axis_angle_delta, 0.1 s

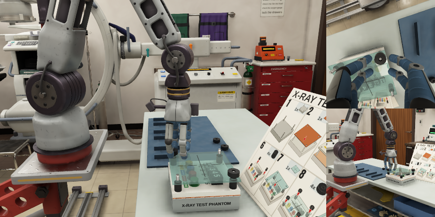R 619 -97 100, 0 0 -100, 28 96 0, 38, tips 18 -27 146, 18 27 147, -18 26 146, -18 -26 146. Base. Camera 540 -774 405, 5 96 -26, 100 -6 -3

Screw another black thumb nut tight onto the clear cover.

position: 0.0 0.9 0.0; rotation: 0.00 0.00 1.00 29.6; gripper: 3.8; thumb: 0.0 0.0 0.0; index: 0.0 0.0 -0.1; middle: 0.0 -0.1 0.0; ring: 0.0 0.0 0.0
base: 0.0 0.0 0.0
